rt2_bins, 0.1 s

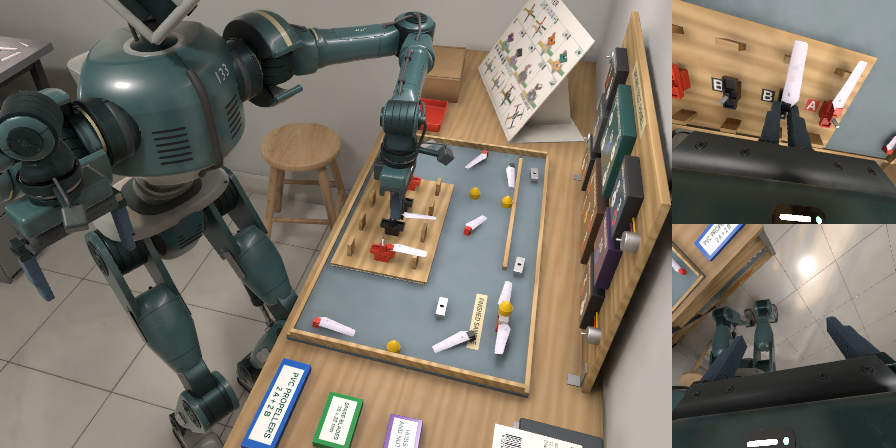R 280 -302 1060, 0 0 -100, 4 -100 0, 110. L 358 258 851, 0 0 -100, 44 -90 0, 11. Base. Camera 910 -468 1589, -54 54 -65, 73 69 -3

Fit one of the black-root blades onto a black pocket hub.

0 128 128 128 128 128 128 0 128 128 127 128 128 128 255 128 128 128
